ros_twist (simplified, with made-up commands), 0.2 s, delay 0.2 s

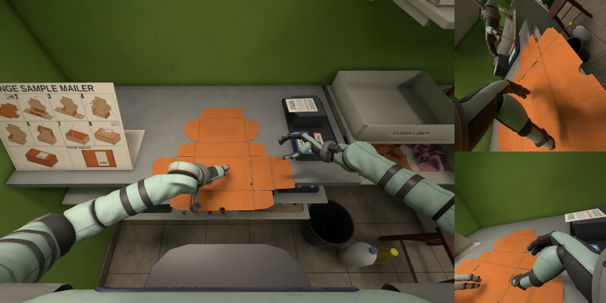R 454 -187 989, -8 89 -46, 100 5 -7, 54, tips 13 6 105, 18 73 105, 3 73 105. L 388 46 910, 30 16 -94, -47 88 0, 81, tips 13 11 103, 18 -89 104, 3 -90 105. Base. Head 0 54. Camera 69 -2 1525, 57 0 -82, 0 -100 0

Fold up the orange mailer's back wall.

right_twist: {linear: {x: 0.151, y: 0.018, z: -0.026}, angular: {x: 0.03, y: 1.08, z: -0.05}}
right_gripper: {position: 0.055}
right_thumb: {thumb_x: 0.000, thumb_y: 0.000, thumb_z: 0.000}
right_index: {index_x: 0.000, index_y: 0.000, index_z: 0.000}
right_middle: {middle_x: 0.000, middle_y: 0.000, middle_z: 0.000}
left_twist: {linear: {x: 0.002, y: -0.001, z: -0.001}, angular: {x: 0.00, y: 0.00, z: 0.00}}
left_gripper: {position: 0.081}
left_thumb: {thumb_x: 0.000, thumb_y: 0.000, thumb_z: 0.000}
left_index: {index_x: 0.000, index_y: 0.000, index_z: 0.000}
left_middle: {middle_x: 0.000, middle_y: 0.000, middle_z: 0.000}
cmd_vel: {linear: {x: 0.000, y: 0.000}, angular: {z: 0.00}}
head: {pan: 0.00, tilt: 0.00}
